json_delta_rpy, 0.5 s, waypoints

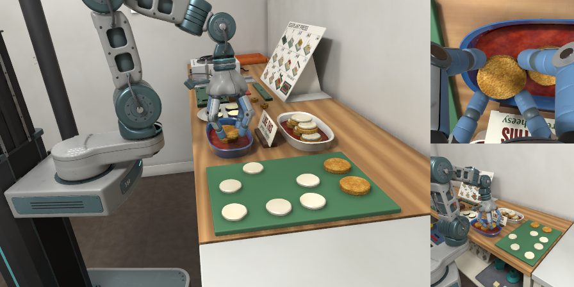R 454 81 65, 3 -15 -99, 57 82 -10, 54, tips 0 -38 157, 37 0 157, 0 36 157, -37 0 157. Base. Camera 497 -712 390, -10 90 -42, 99 7 -8

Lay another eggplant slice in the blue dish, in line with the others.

{"arm": {"position": {"x": 1.1, "y": -1.1, "z": -28.3}, "rotation": {"roll": 0.1, "pitch": 0.0, "yaw": 0.0}, "grip": 0.32, "thumb": {"thumb_x": 0.0, "thumb_y": 1.1, "thumb_z": -0.2}, "index": {"index_x": -2.9, "index_y": 0.0, "index_z": -1.0}, "middle": {"middle_x": 0.0, "middle_y": -2.0, "middle_z": -1.0}, "ring": {"ring_x": 1.5, "ring_y": 0.0, "ring_z": -0.3}}}
